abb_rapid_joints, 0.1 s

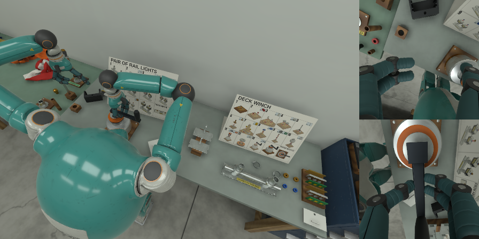R joints 113 23 -67 108 -78 96 -70, 287 82 203, 4 -3 -100, 100 2 4, 12, tips 0 -15 145, 12 14 146, -12 14 147. L joints 89 112 -55 124 -63 97 -26, 312 377 263, 1 0 -100, 42 -91 1, 77, tips 0 79 144, 12 -15 131, -12 -15 130. Torso joints 467. Base. Camera -119 -320 954, 54 14 -83, 37 -93 9
T_ROB_R: MoveAbsJ [113.3,22.9,-66.5,108.4,-77.9,95.8,-70.5], vmax, fine, tool0;
T_ROB_R: g_MoveTo 11.8;
T_ROB_R: Set_thumb [0.0,-14.5,144.7];
T_ROB_R: Set_index [11.5,14.4,145.8];
T_ROB_R: Set_middle [-11.5,14.3,146.5];
T_ROB_L: MoveAbsJ [89.1,111.8,-55.3,124.4,-62.6,96.8,-26.1], vmax, fine, tool0;
T_ROB_L: g_MoveTo 76.9;
T_ROB_L: Set_thumb [0.0,79.1,143.8];
T_ROB_L: Set_index [11.5,-14.7,130.6];
T_ROB_L: Set_middle [-11.5,-15.0,130.3];
Set_torso [466.8];
Set_base [0.0,0.0,0.0];

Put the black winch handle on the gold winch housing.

T_ROB_R: MoveAbsJ [112.7,23.6,-66.2,109.1,-78.5,95.1,-70.6], vmax, fine, tool0;
T_ROB_R: g_MoveTo 0.6;
T_ROB_R: Set_thumb [0.0,9.5,132.7];
T_ROB_R: Set_index [11.5,-4.0,137.4];
T_ROB_R: Set_middle [-11.5,-6.6,136.6];
T_ROB_L: MoveAbsJ [89.1,112.0,-55.3,124.4,-62.6,96.8,-26.3], vmax, fine, tool0;
T_ROB_L: Set_thumb [0.0,79.0,143.8];
T_ROB_L: Set_index [11.5,-14.8,130.6];
T_ROB_L: Set_middle [-11.5,-15.1,130.2];
Set_base [-0.1,0.0,0.0];
